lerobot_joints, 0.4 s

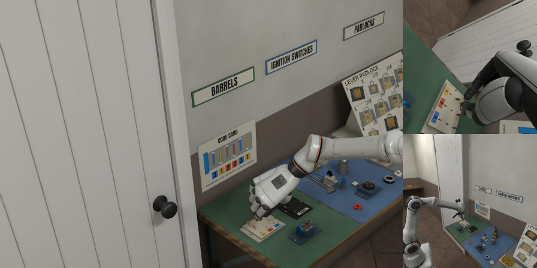R joints -10 8 108 37 58 -143, 606 235 73, 45 8 -89, -14 99 2, 0, tips 21 53 175, 23 79 177, 9 62 99, -14 58 89, -30 56 80. Torso joints 338. Base. Camera -526 939 1144, 79 -36 -49, -45 -89 -8
{"j1.pos": -10.1, "j2.pos": 7.7, "j3.pos": 107.7, "j4.pos": 37.3, "j5.pos": 57.8, "j6.pos": -142.7, "grip.pos": 0, "thumb_x.pos": 21.5, "thumb_y.pos": 53.1, "thumb_z.pos": 175.2, "index_x.pos": 23.0, "index_y.pos": 79.4, "index_z.pos": 176.7, "middle_x.pos": 9.1, "middle_y.pos": 62.1, "middle_z.pos": 99.2, "ring_x.pos": -14.2, "ring_y.pos": 57.5, "ring_z.pos": 88.6, "little_x.pos": -30.0, "little_y.pos": 56.4, "little_z.pos": 79.7, "t1.pos": 337.8, "forward.pos": 0.0, "left.pos": 0.0, "turn_left.pos": 0.0}

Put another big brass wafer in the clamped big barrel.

{"j1.pos": -12.2, "j2.pos": 11.7, "j3.pos": 106.0, "j4.pos": 41.3, "j5.pos": 53.9, "j6.pos": -143.7, "grip.pos": 0, "thumb_x.pos": 21.4, "thumb_y.pos": 53.7, "thumb_z.pos": 175.4, "index_x.pos": 22.9, "index_y.pos": 79.1, "index_z.pos": 176.9, "middle_x.pos": 9.1, "middle_y.pos": 62.1, "middle_z.pos": 98.9, "ring_x.pos": -14.2, "ring_y.pos": 57.0, "ring_z.pos": 87.8, "little_x.pos": -30.2, "little_y.pos": 56.1, "little_z.pos": 79.3, "t1.pos": 337.8, "forward.pos": 0.0, "left.pos": 0.0, "turn_left.pos": 0.0}
